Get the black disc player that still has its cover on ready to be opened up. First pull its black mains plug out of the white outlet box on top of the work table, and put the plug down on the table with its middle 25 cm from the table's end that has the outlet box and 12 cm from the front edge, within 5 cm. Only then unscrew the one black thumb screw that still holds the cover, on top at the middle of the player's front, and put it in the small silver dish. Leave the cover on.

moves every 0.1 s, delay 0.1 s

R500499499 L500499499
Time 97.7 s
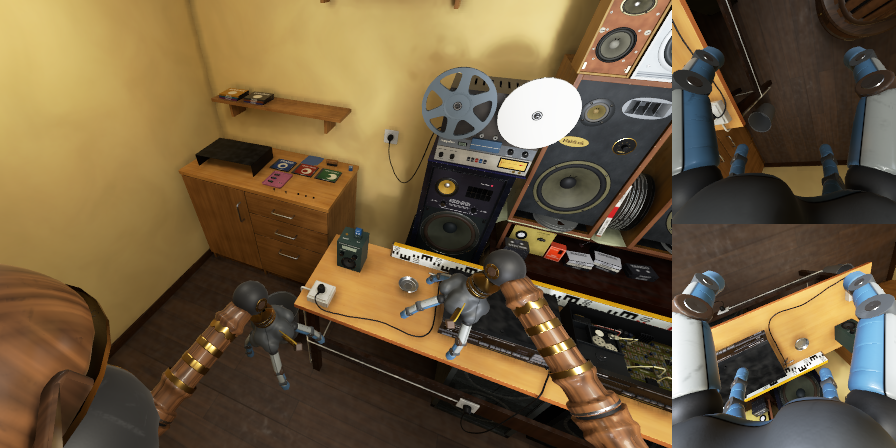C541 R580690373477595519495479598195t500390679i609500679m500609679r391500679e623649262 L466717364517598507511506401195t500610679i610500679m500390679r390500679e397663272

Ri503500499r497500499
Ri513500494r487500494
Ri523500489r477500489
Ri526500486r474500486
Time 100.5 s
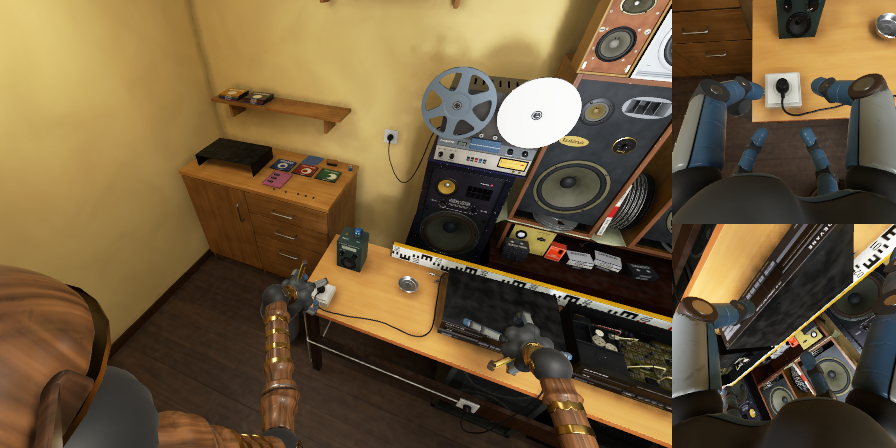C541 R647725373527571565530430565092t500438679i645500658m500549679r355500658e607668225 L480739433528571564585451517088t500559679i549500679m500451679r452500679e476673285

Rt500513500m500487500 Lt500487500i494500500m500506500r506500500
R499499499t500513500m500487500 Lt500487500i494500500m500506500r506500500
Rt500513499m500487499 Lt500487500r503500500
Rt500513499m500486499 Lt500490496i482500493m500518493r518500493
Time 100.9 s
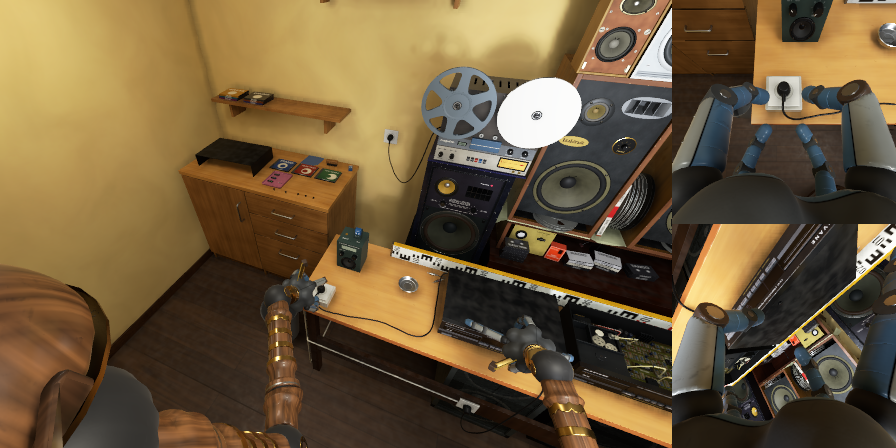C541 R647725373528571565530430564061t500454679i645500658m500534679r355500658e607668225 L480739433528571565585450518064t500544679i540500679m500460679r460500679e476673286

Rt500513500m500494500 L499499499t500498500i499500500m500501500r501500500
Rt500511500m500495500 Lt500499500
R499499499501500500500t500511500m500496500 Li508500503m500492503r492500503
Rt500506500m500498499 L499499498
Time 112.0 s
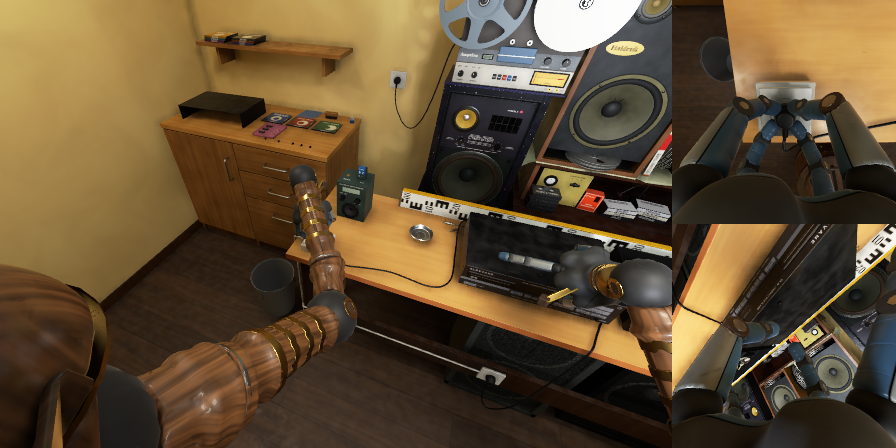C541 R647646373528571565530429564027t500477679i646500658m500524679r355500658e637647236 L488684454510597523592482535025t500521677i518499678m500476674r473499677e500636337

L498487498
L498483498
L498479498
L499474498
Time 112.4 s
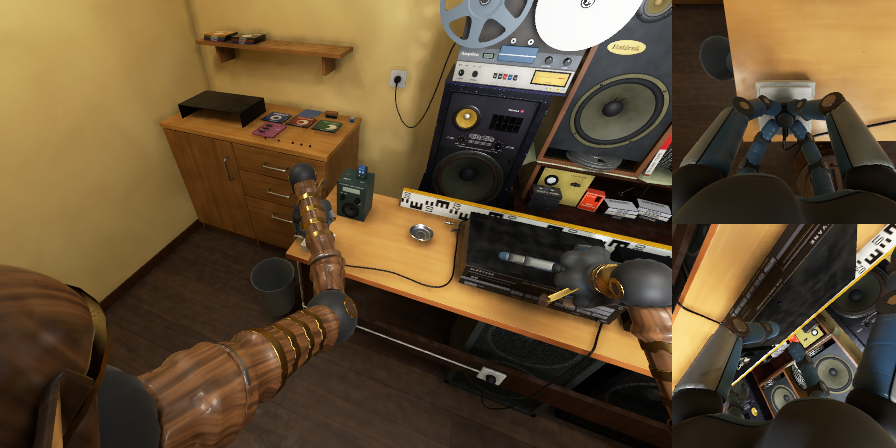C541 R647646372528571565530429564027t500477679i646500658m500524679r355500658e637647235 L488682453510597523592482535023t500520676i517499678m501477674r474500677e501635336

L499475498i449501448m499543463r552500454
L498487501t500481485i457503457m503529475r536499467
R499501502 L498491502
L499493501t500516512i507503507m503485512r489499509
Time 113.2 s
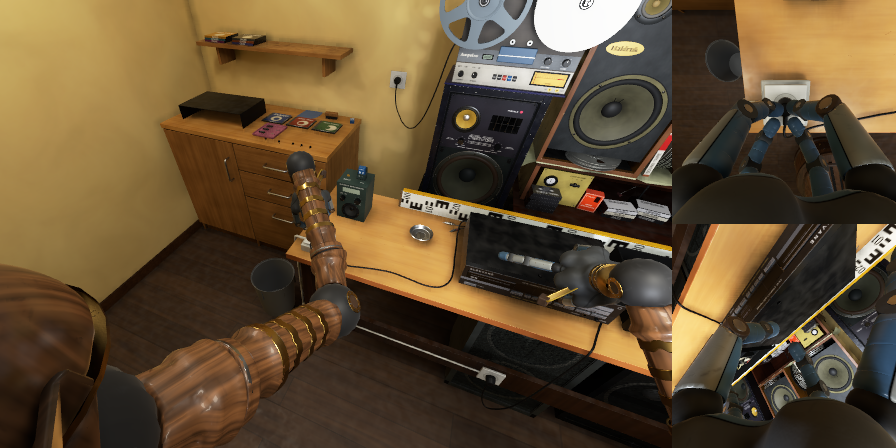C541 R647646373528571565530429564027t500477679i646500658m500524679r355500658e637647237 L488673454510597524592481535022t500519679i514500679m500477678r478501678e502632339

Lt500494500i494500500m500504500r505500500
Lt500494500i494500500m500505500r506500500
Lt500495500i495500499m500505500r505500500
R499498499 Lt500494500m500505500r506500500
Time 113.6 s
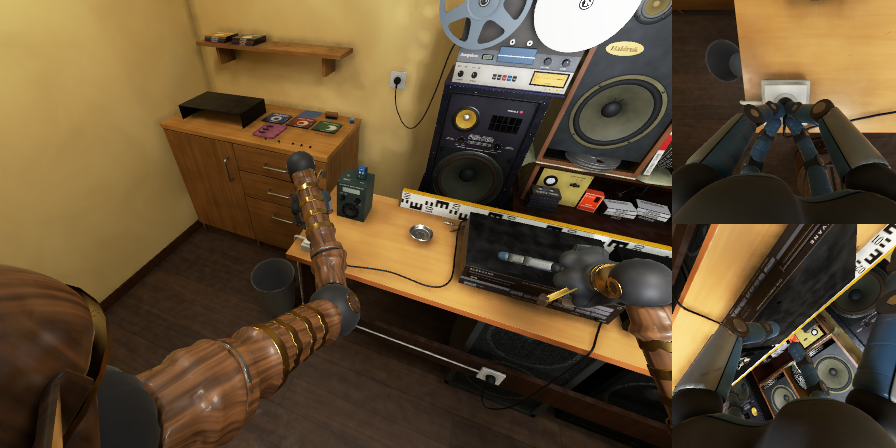C541 R647646373528571565530429564027t500477679i646500658m500524679r355500658e637647237 L488673454510597524592481535013t500514680i509499680m500481679r483500679e502632339

Lt500493499i497501499m500505500r506500500
Lt500503499i506501499m500502500r499500500
R499499499 Lt500510498i512502498m500496499r493500499
Lt500517500i517502499m500489499r487500499
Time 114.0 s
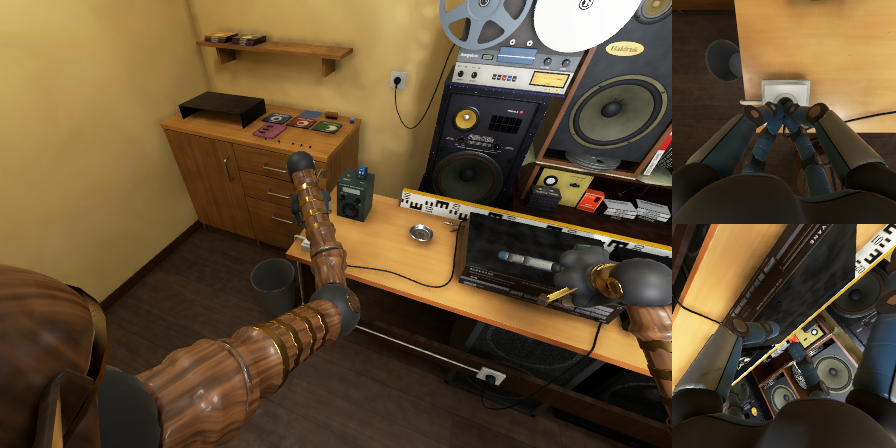C541 R647646373528571565530429564027t500477679i646500658m500524679r355500658e637647237 L488673454511597524592481535009t500513680i511498680m500484680r486500680e502632339

Lt500518500i520501500m500484500r482500500
Lt500518500i520500501m500481501r480500501
Lt500512499i515500500m500485500r485500500
hold
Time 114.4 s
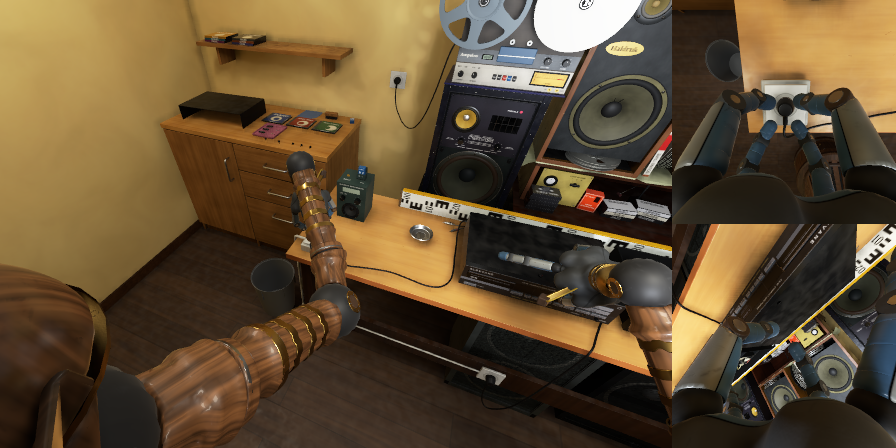C541 R647646373528571565530429564027t500477679i646500658m500524679r355500658e637647237 L488673454511597524592481535051t500536679i534500679m500466679r465500679e502632339

Lr496500500
hold
hold
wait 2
L500502500498500501500
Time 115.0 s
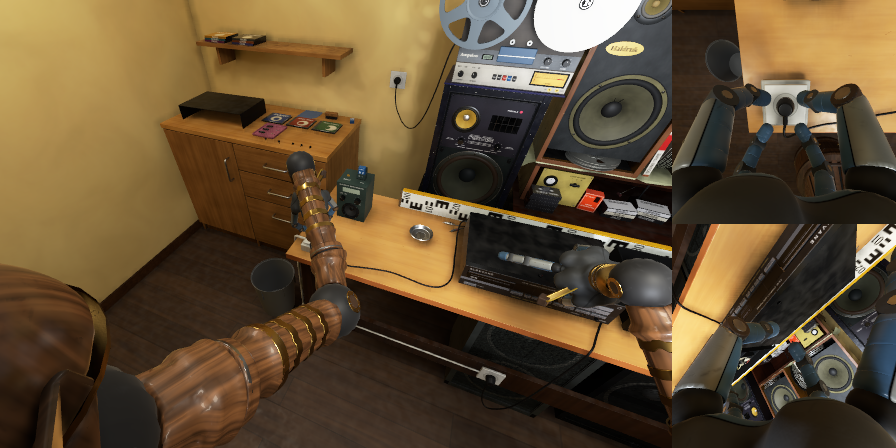C541 R647646373528571565530429564027t500477679i646500658m500524679r355500658e637647237 L488673454511597524592481535057t500538679i538500678m500461678r462500679e502632339

L500505500495500502500
L500506500493500503500
L499507500492500504500
L500507501491500503500
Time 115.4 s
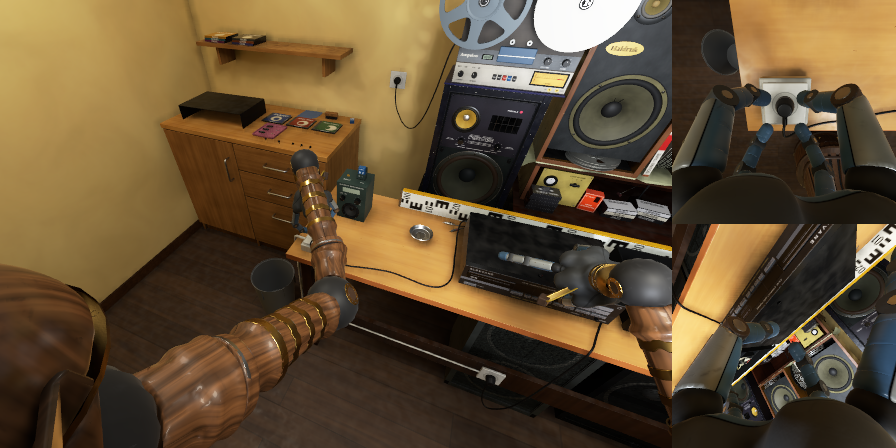C541 R647646373528571565530429564027t500477679i646500658m500524679r355500658e637647237 L488676454506599514593489536057t500538679i539500678m500461678r462500679e500628343

L500508500491501503500
L500508500492501503500
L500509500493500503500
L500509500496500502500
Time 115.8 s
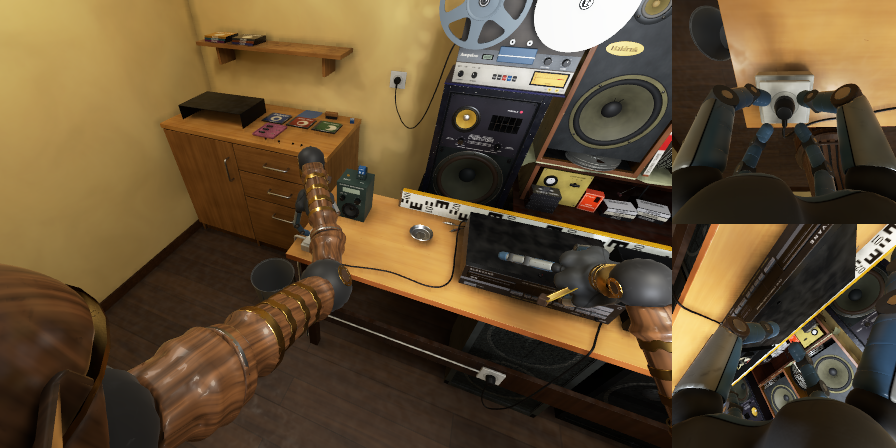C541 R647646373528571565530429564027t500477679i646500658m500524679r355500658e637647236 L488680454501600501593498536057t500538679i539500678m500461678r462500679e497622350

L499511499
L499511499500500500500
L499510499
L499506499
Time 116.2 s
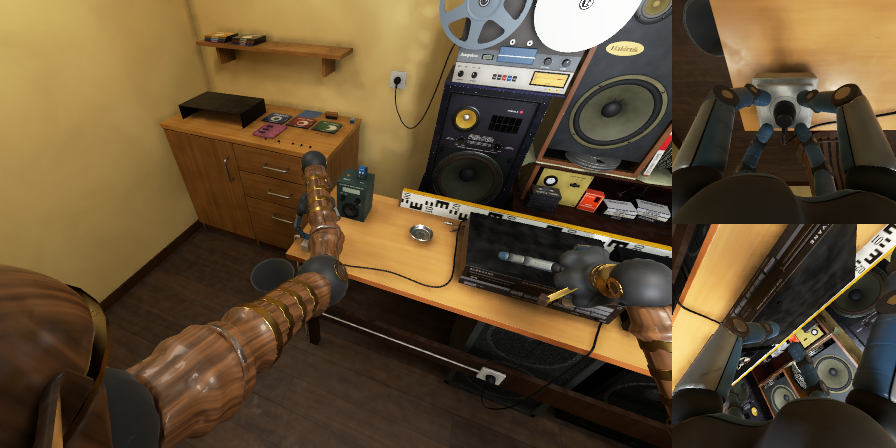C541 R647646373528571565530429564027t500477679i646500658m500524679r355500658e637647236 L488684454500600500593500536057t500538679i539500678m500461678r462500679e496622350

hold
hold
Lt500495500i496500500m500504500r505500500
hold
Lt500495500
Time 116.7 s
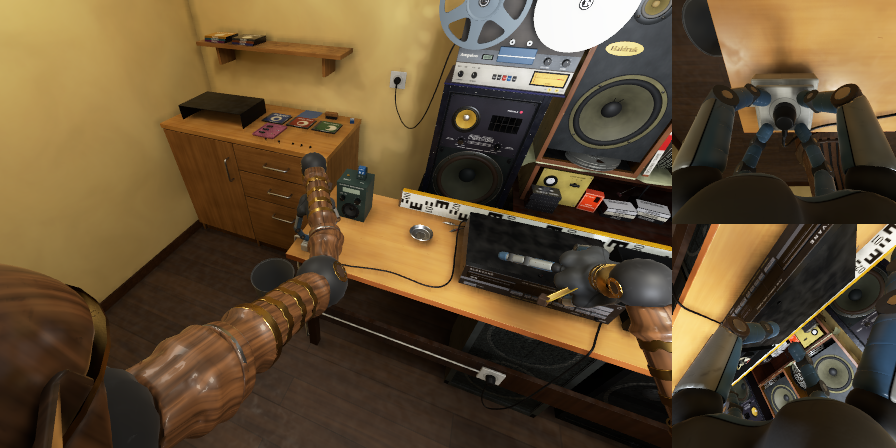C541 R647646373528571565530429564027t500477679i646500658m500524679r355500658e637647237 L488685454500600500593500536056t500538679i538500678m500462678r462500679e496623350

Lt500495500i496500500m500504500r505500500
Lt500495500i496500500m500504500r505500500
Lt500495500i496500500m500504500r499500500
Lt500495500i496500500m500504500r498500500
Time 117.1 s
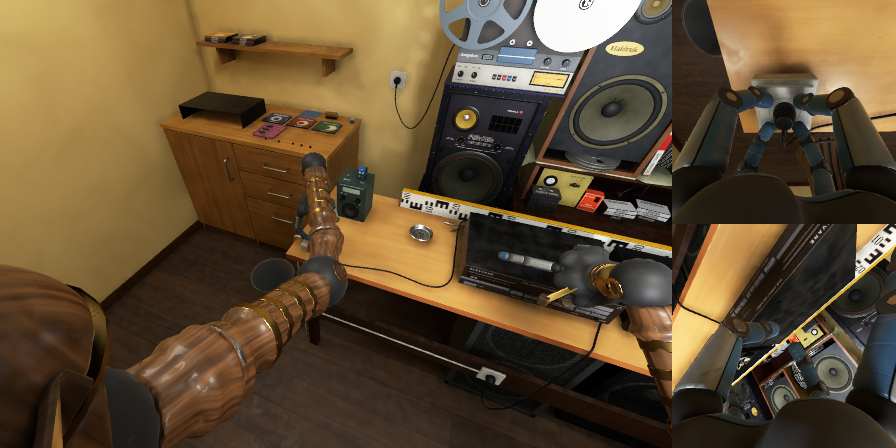C541 R647646373528571565530429564027t500477679i646500658m500524679r355500658e637647237 L488685454500600500593500536045t500531679i533500679m500466679r468500679e496623350

Lt500495500i496500500m500504500
L499500499t500495500i496500500m500504500
Lt500495500i496500500m500504500
Lt500501500i496500500m500504500
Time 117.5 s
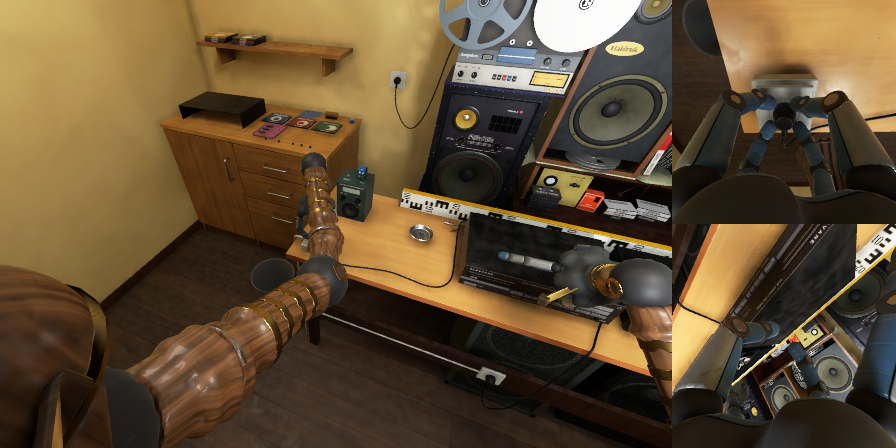C541 R647646373528571565530429564027t500477679i646500658m500524679r355500658e637647237 L488685454501600500593499536035t500526679i529500679m500471679r466500679e496623350

Li496500500m500501500
Li495500500m500499500
Li495500500
Lt500491496i489500494m500512494r512500495
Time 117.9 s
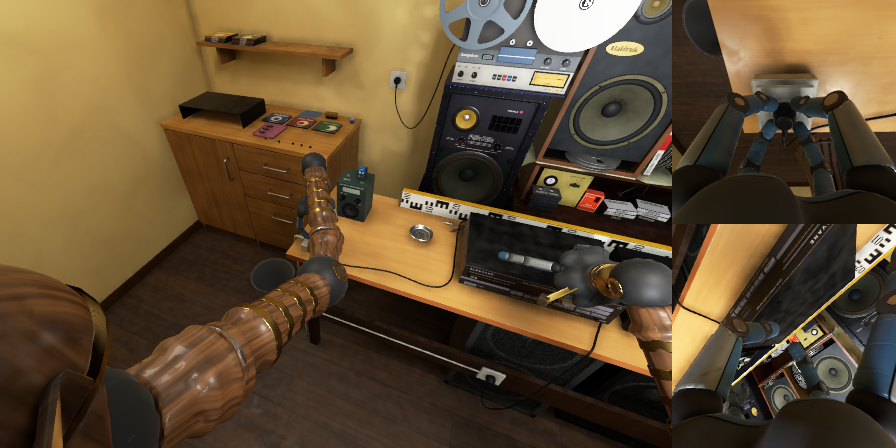C541 R647646373528571565530429564027t500477679i646500658m500524679r355500658e637647237 L488685454500600500593499536035t500527679i524500679m500472679r466500679e496623350

Lt500474485i466500477m500536478r536500480
Lt500461472i450500455m500552457r552500460
Lt500459468i447500449m501555451r551500457
hold
hold
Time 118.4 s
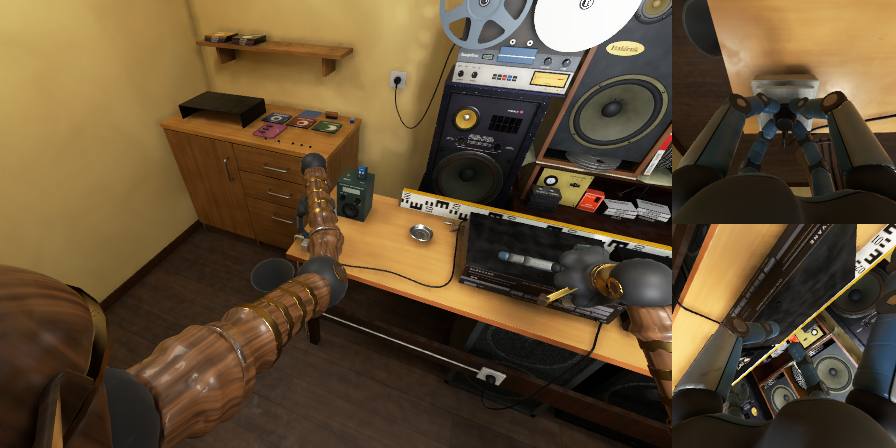C541 R647646373528571565530429564027t500477679i646500658m500524679r355500658e637647236 L488685454501600500593499536028t500523677i521500677m500476677r474500676e496623350

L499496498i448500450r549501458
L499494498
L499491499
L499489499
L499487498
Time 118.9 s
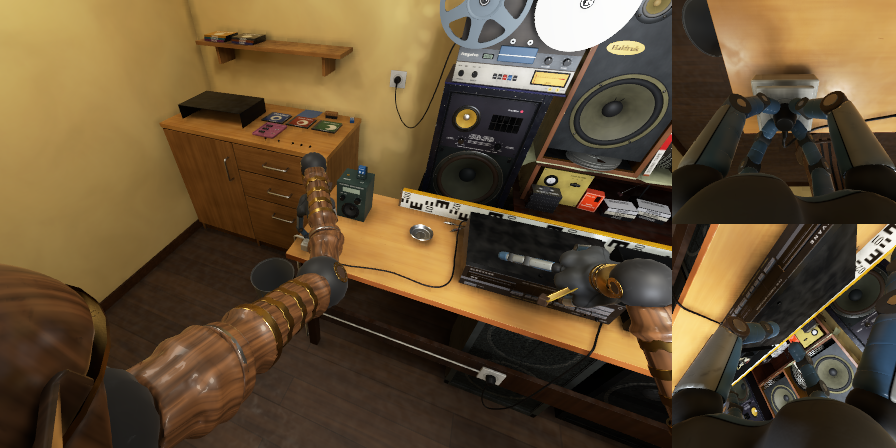C541 R647646373528571565530429564027t500477679i646500658m500524679r355500658e637647236 L488685454500600500593500536028t500523677i521500677m500476677r474500676e496623349

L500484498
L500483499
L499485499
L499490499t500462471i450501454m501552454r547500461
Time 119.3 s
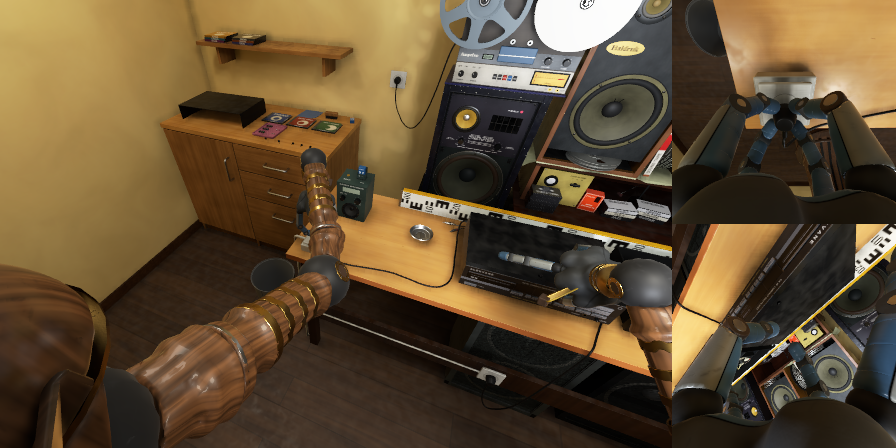C541 R647645373528570565530429564027t500477679i646500658m500524679r355500658e637647236 L488680454500600501593499536028t500523677i521500676m500476677r474500675e497622350

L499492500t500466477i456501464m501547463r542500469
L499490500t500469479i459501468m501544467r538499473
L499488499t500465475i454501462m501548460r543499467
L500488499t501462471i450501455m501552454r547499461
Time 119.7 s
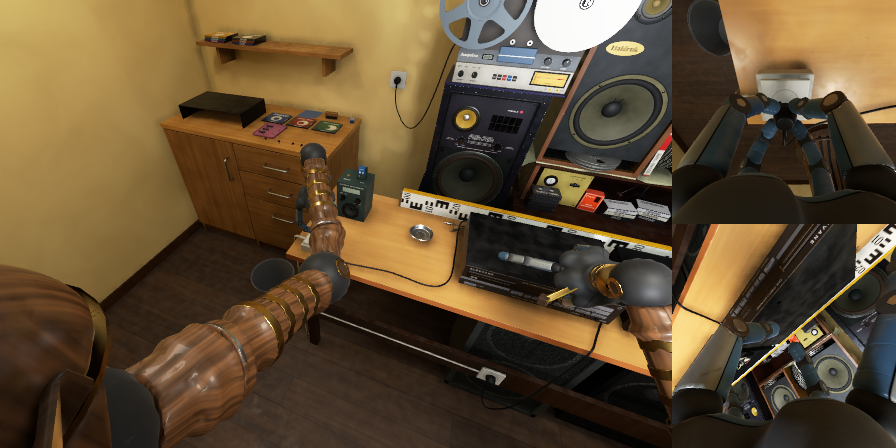C541 R647646373528571565530429564027t500477679i646500658m500524679r355500658e637647236 L488676454500600500593500536028t500523677i521500677m500476677r474500676e497620351

L500490499t501460469i449501452m501554450r549500458
L499493499
L499496499t501460469
Lt501460469i449501453
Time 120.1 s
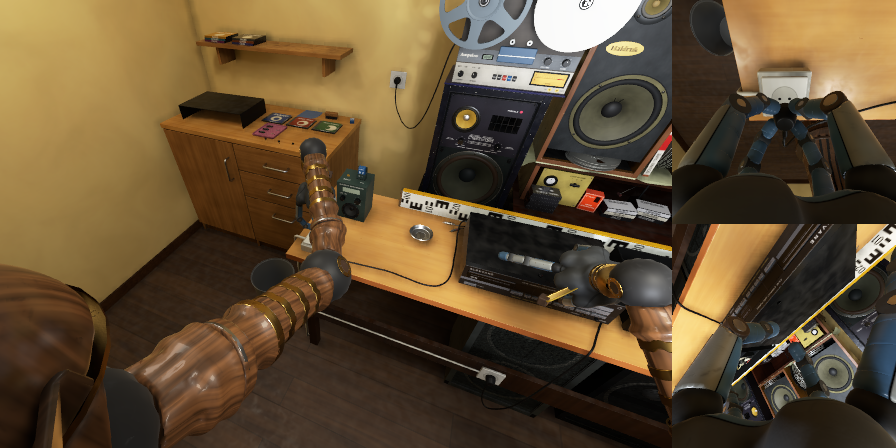C541 R647646373528571565530429564027t500477679i646500658m500524679r355500658e637647236 L488673454500600500593500536028t500523677i521500677m500476677r474500675e498619351

hold
hold
L503498497501502499500
L507498496503504498500
L513498495505507497500
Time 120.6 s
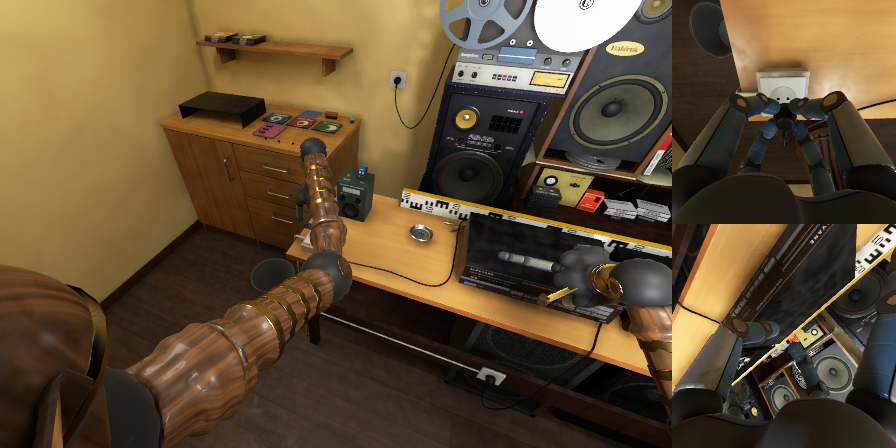C541 R647646373528571565530429564027t500477679i646500658m500524679r355500658e637647236 L490673454502600502594498533028t500523677i521500677m500476677r474500675e499621349

L517497493506509496500
L522497492507511495500
L525497491509513494500
L526500491509514494500
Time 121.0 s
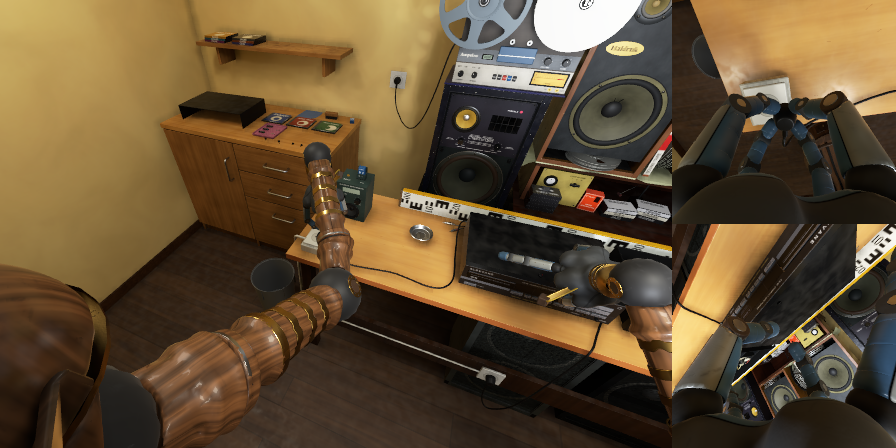C541 R647646373528571565530429564027t500477679i646500658m500524679r355500658e637647236 L498672452509599511598489519028t500523677i521500677m500476677r474500675e502626344

L527504492508515494500
L528509493506516494500
L528514493505517495500
L527519494504516496500
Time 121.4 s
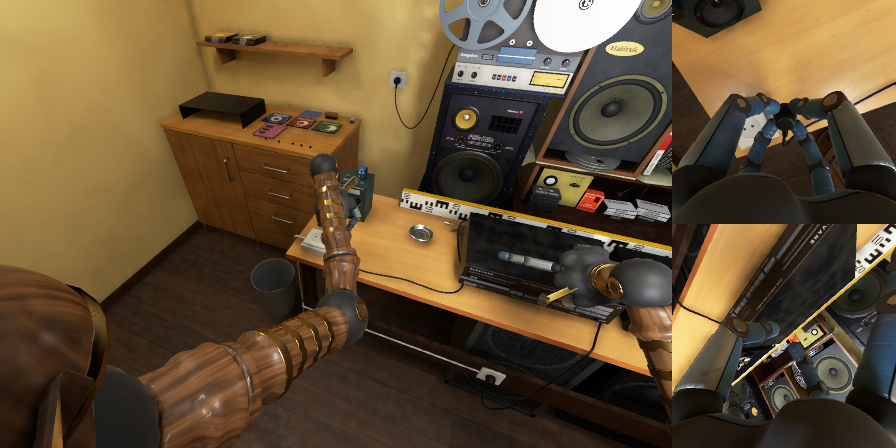C541 R647646373528571565530429564027t500477679i646500658m500524679r355500658e637647237 L511675448521596518598480494028t500523677i521500677m500476677r474500675e506633336

L526522494502516497500t501460469i449501454r549499459
L522520496502514497500
L517517497502511497500
L511515497501508498500t501460469
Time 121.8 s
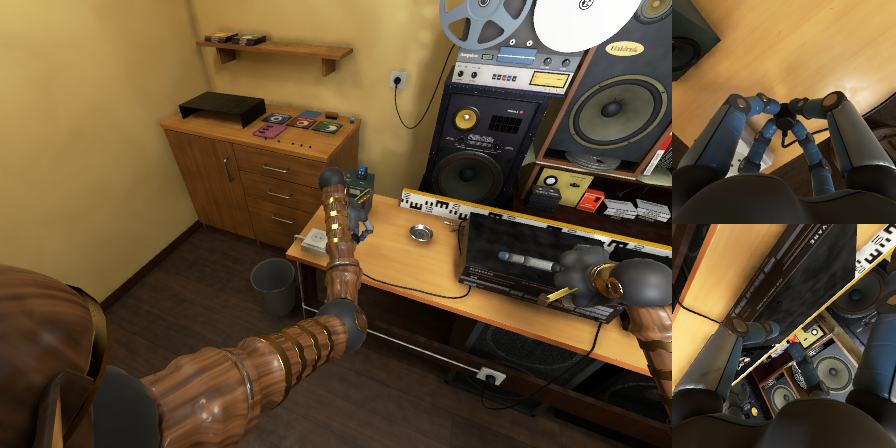C541 R647646373528571565530429564027t500477679i646500658m500524679r355500658e637647237 L523685446529594516592477470028t500523677i521500677m500476677r474500675e505637332

L505513498500504499500t501460469
L501513499500501499500t501460469
L499511499t501462471i451502457m501553453r547499462
L499506499t501466476i456502465m501548461r541499469
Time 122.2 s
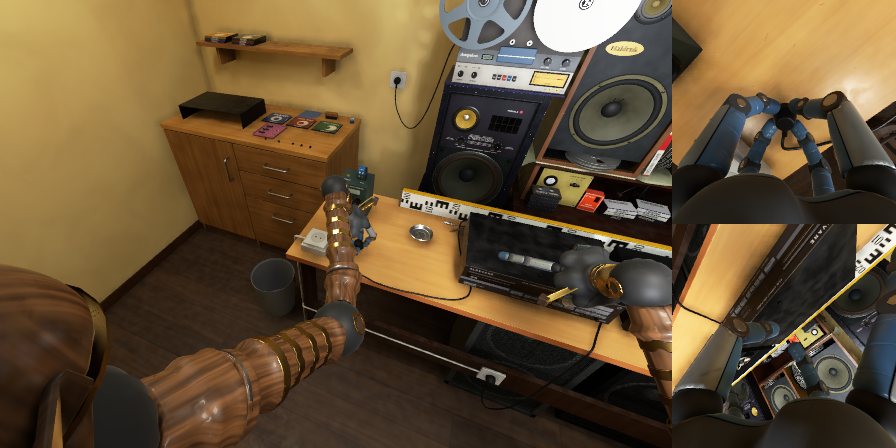C541 R647646373528571565530429564027t500477679i646500658m500524679r355500658e637647237 L525691446530594515591476466028t500523677i521500677m501476677r474500675e504638332

Lt501471481i462502472m501542468r535499476
Lt501469479i459501469m501545465r538499473
Lt502469479
Lt501475485i467501479m500536476r530499482
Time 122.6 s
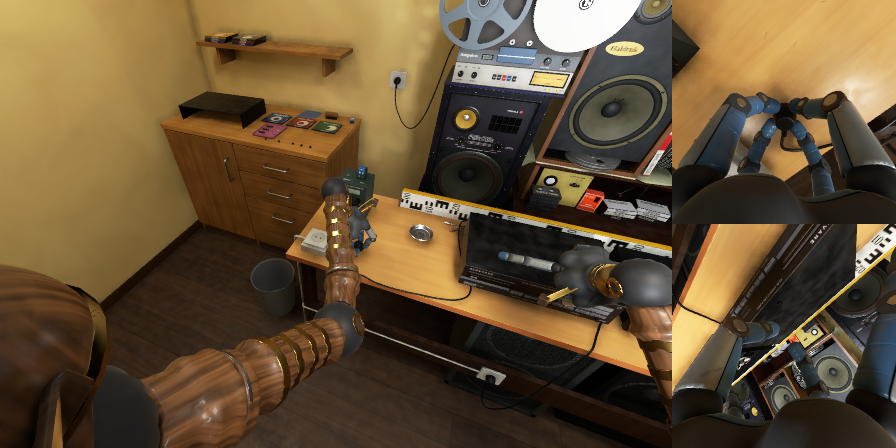C541 R647646373528571565530429564027t500477679i646500658m500524679r355500658e637647237 L525691446530594515591476466028t500523677i521501677m501476677r474499675e504638332

Lt500491496i488500494m500513494r511500495
Lt500501500i500500499m499500500r499500500
Lt500501500i501500500m500499500
Lt500501499i501500499m500499499r498500500
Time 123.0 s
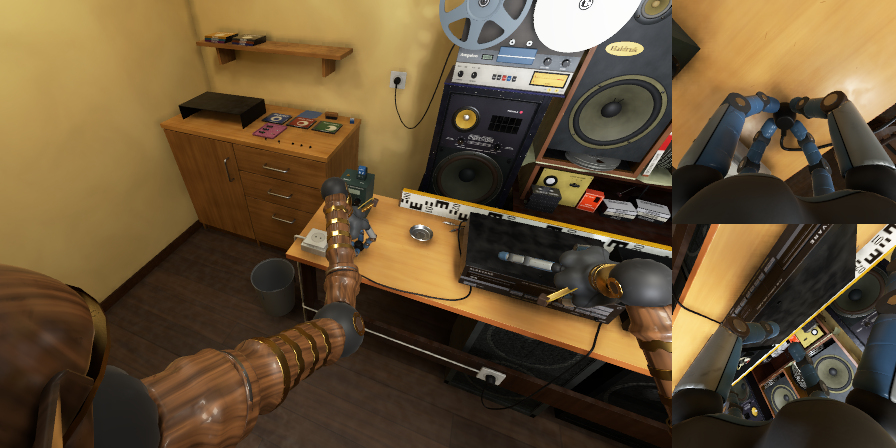C541 R647646373528571565530429564027t500477679i646500658m500524679r355500658e637647237 L525691446530594515591476466032t500526678i524501678m502474678r472499676e504638332

Lt500501499i501500499m500498499r498500500
Lt500506500i506500500m499494500r494500501
Lt500514500i516499500m499486501r484500502
Lt500514501i516499501r483501502
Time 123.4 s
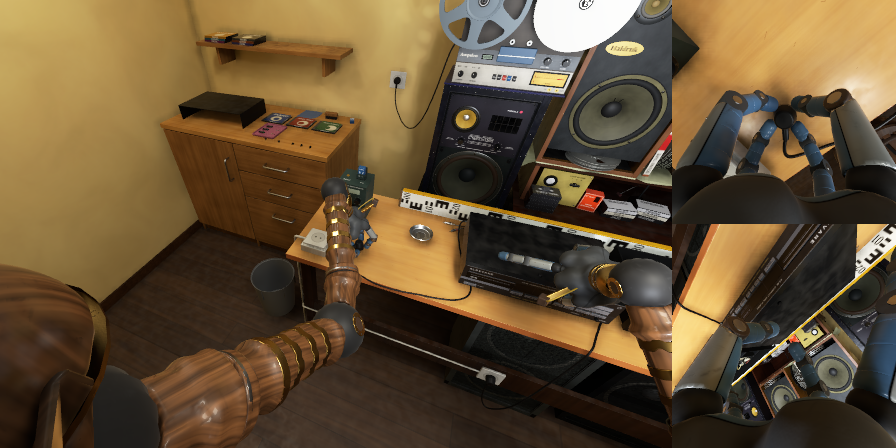C541 R647646373528571565530429564027t500477679i646500658m500524679r355500658e637647237 L525691446530594515591476466044t500532678i530501677m501468678r466499677e504639331

Lt500509501i511499501m499491501r490501502
Lr498500501
Lr503500501
hold
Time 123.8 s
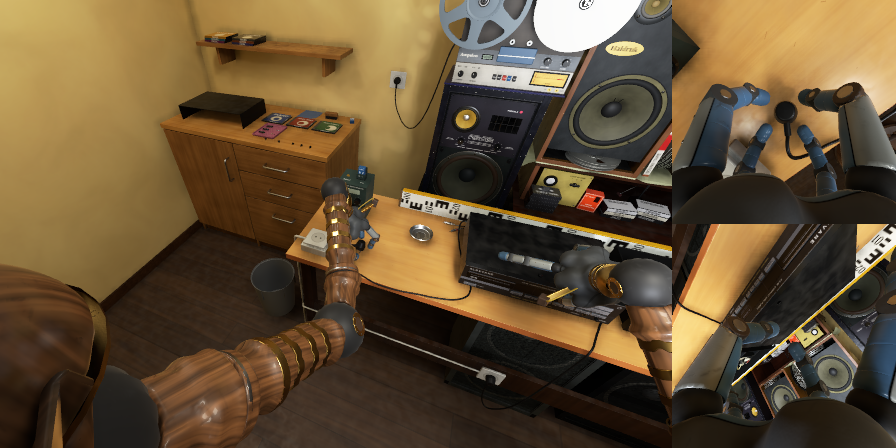C541 R647646373528571565530429564027t500477679i646500658m500524679r355500658e637647237 L525691446530594515591476466062t500541679i540500678m500460678r456500679e504639331

L499494499
L499488499e504493504
L499481500r501500500e506491505
L499476500
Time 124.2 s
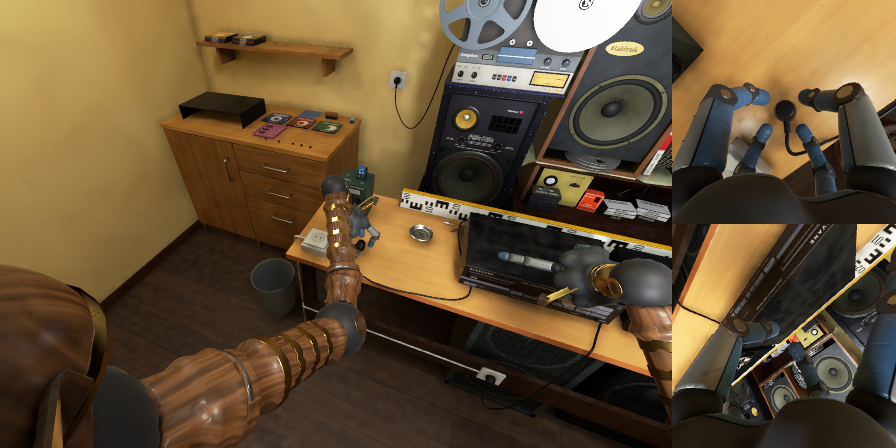C541 R647646373528571565530429564027t500477679i646500658m500524679r355500658e637647237 L525687446531594515591476466062t500541679i540500678m500460679r459500679e505637332

L499475499
L499478499
L499482500
L499487500
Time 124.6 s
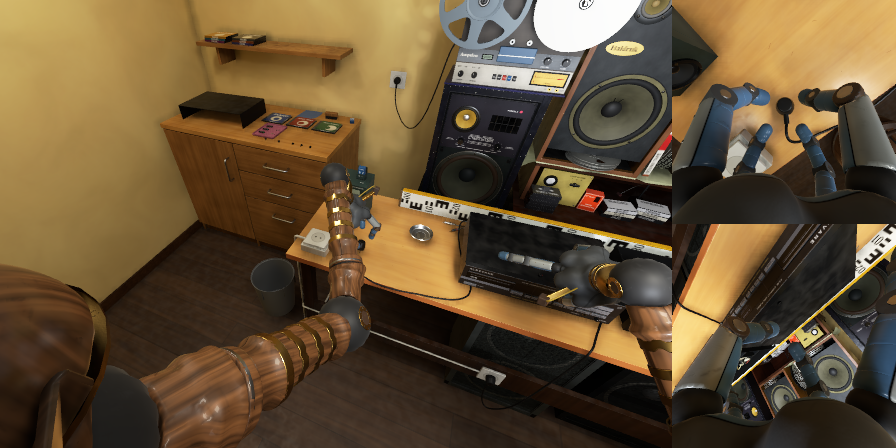C541 R647646373528571565530429564027t500477679i646500658m500524679r355500658e637647237 L525678446531594515591476466062t500541679i540500678m500460679r459500679e507635333

hold
L498498499
hold
hold
R499500501500504503500 L495497497501500499500
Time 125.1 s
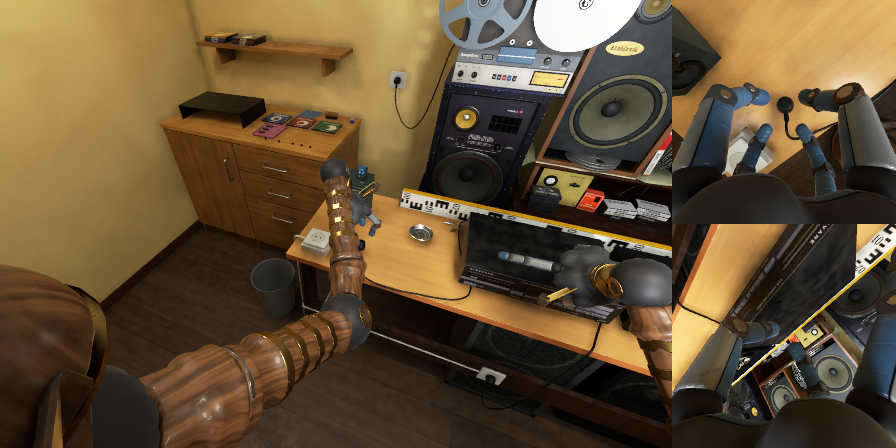C541 R647646373528571565530429564027t500477679i646500658m500524679r355500658e637647237 L525675446530594515591476466062t500541679i540500678m500460679r459500679e507634334

R500500503500510506500 L491495494502499498500
R500501506500516509500 L487493491502497497500
R500502508499520512500 L485491490502496496500
R502502510499525515500e495492533 L482490488503496496500
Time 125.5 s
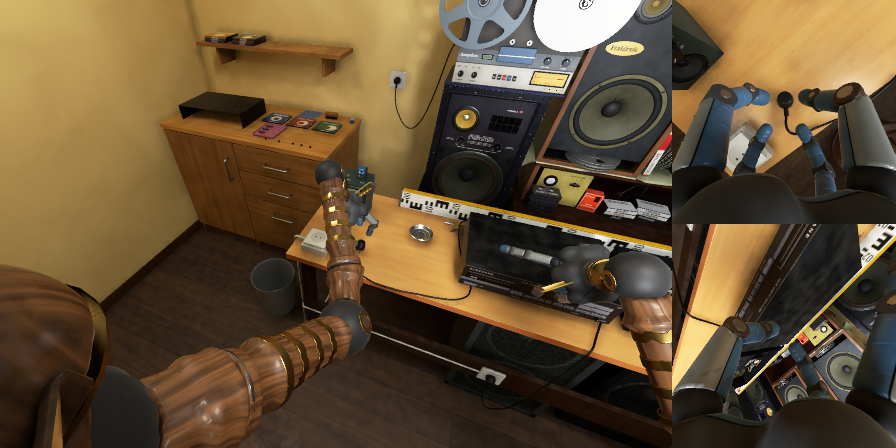C541 R648646375530573561545432559027t500477679i646500658m500524679r355500658e635647242 L522674444532593518591474468062t500541679i540500678m500460679r459500679e507637331

R503503511499530518500e494489537 L479489487503496495500
R503503512500532519500e492489539 L477486484504495494500
R503503512500533519500e492488538 L474485482504494494500
R504503512499533520500e492485537 L472485481504493494500
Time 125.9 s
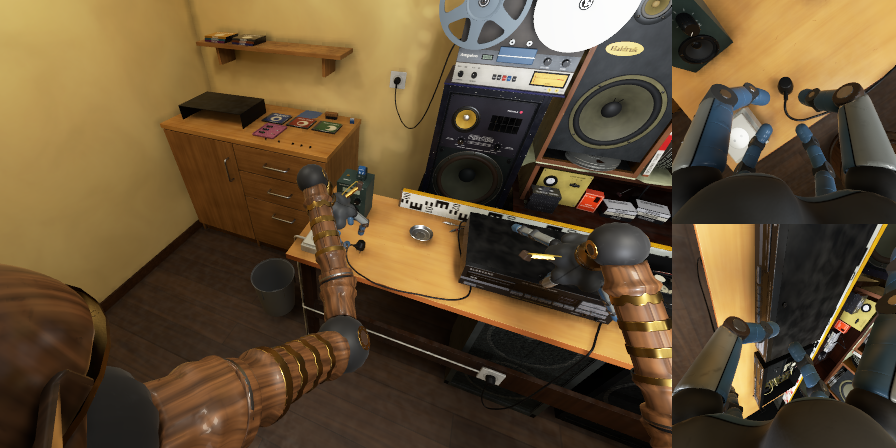C541 R650649380532583545585453526027t500477679i646500658m500524679r355500658e632642260 L512668437539588527591468474062t500541679i540500678m500460679r459500679e506645323

R504503512499532520500e491484536 L472484481504493493500
R504503512500532519500e491485533 L472484481504494493500
R504504511500532519500e491485531 L473484481504494493500
R504504511499531518500e492484528 L473485481504494494500
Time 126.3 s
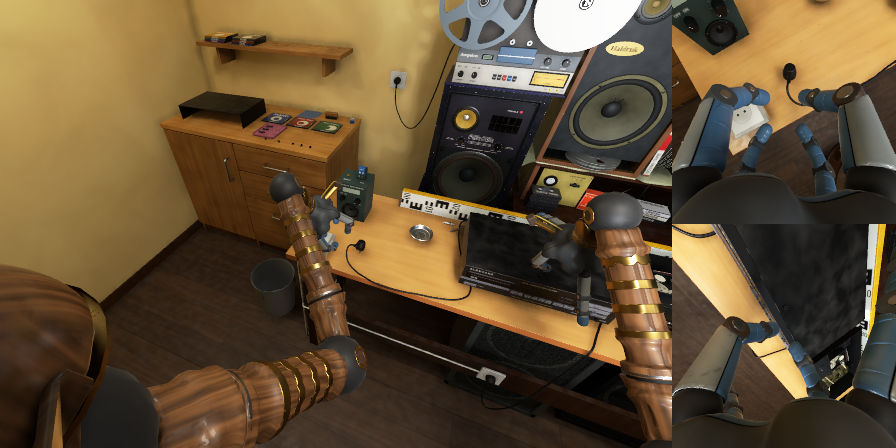C541 R652651384525592531597479486027t500477679i646500658m500524679r355500658e629637271 L502661431543583536590462480062t500541679i540500678m500460679r459500679e504649318

R504506510499529516500e492484526 L474485482504494494500
R504507509498525512500e493486522 L477487484504495494500
R503508507497522509500e494487519 L481488487503496495500
R502509507497520507500e494487517 L483491489502496496500
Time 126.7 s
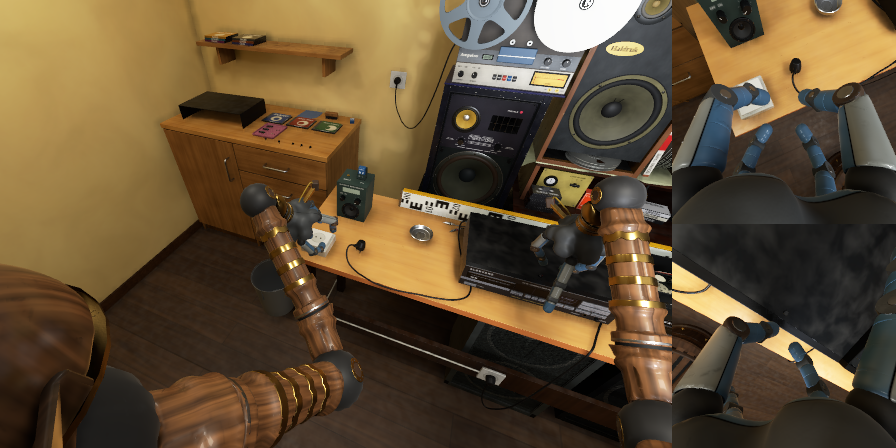C541 R654655389511598519581502442027t500477679i646500658m500524679r355500658e625630284 L490654423547575547588454485062t500541679i540500678m500460679r459500679e502653312

R502511507496519506500 L486492490502497497500
R502512506495518505500 L489494492502498497500
R502513506495518504500 L492495494501498498500
R502514506495518504500 L495497497
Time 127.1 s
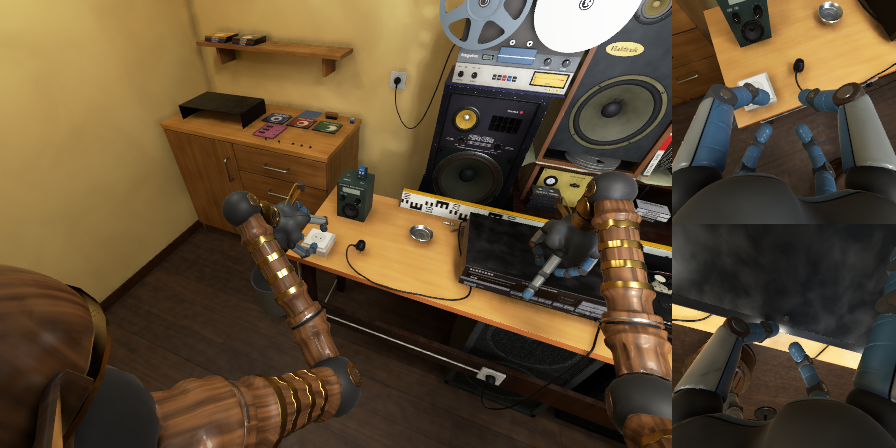C541 R655660391506599511563504422027t500477679i646500658m500524679r355500658e623626290 L485651420548571551586451487062t500541679i540500678m500460679r459500679e502654311

R502513506495517504500
R502510505496514503500
R501506503497510502500
R501502500498506501500
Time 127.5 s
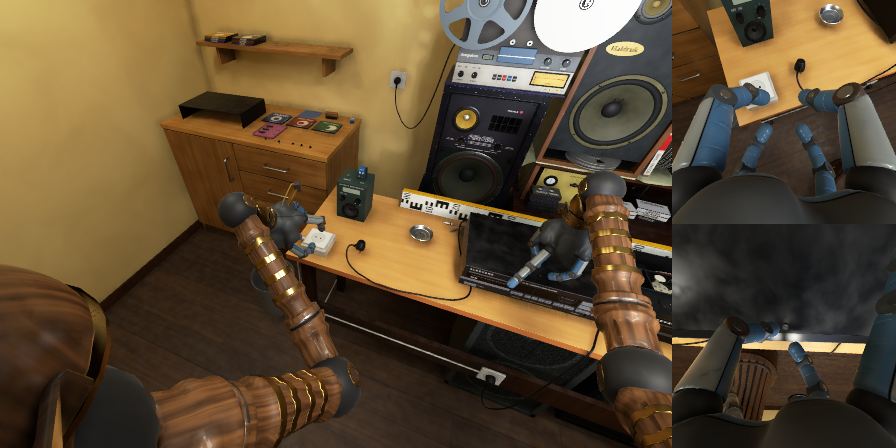C541 R656666394501600501539501408027t500477679i646500658m500524679r355500658e620617298 L484651419548571551586450488062t500541679i540500678m500460679r459500679e502655310

R499500499
hold
hold
hold
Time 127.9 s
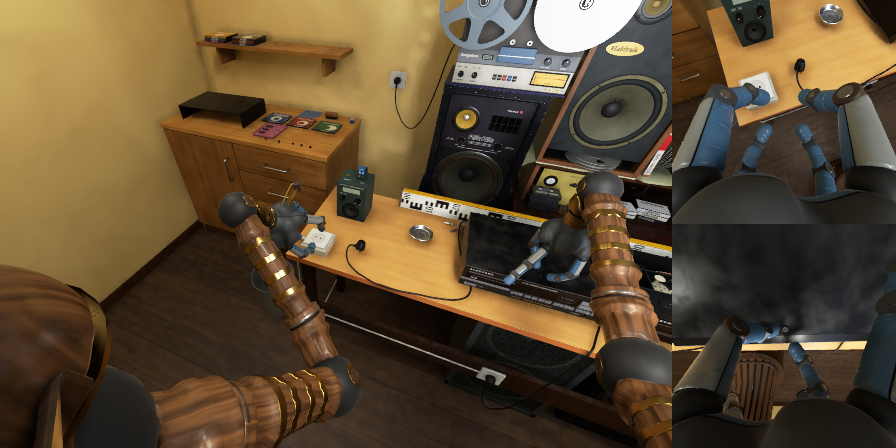C541 R656667394500600499536499407027t500477679i646500658m500524679r355500658e620616298 L484651419548571551586450488062t500541679i540500678m500460679r459500679e502655311

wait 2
R499498498
hold
R499498498
hold
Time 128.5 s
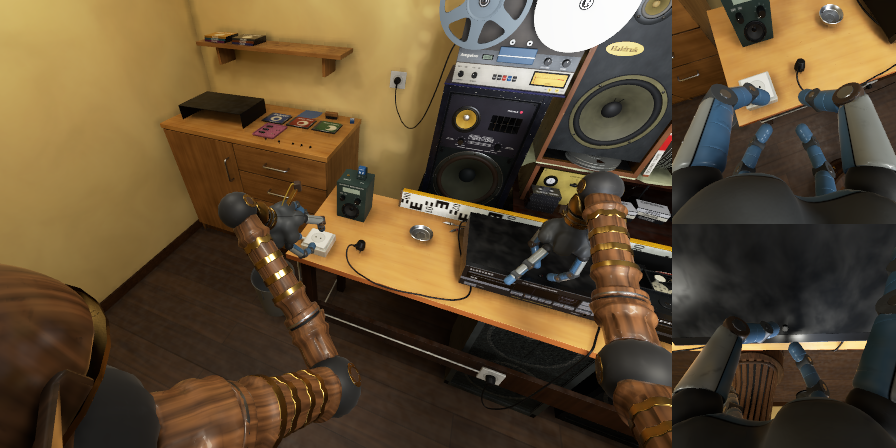C541 R656667394500600500536500407027t500477679i646500658m500524679r355500658e620617298 L484651419548571551586450488062t500541679i540500678m500460679r459500679e502654311

hold
R499501499500506500500t500503500m500498500
R499502500500514500500t500505500m500496500
R499503500501520500500t500505500m500495500
R500503500501523500500t500505500m500495500
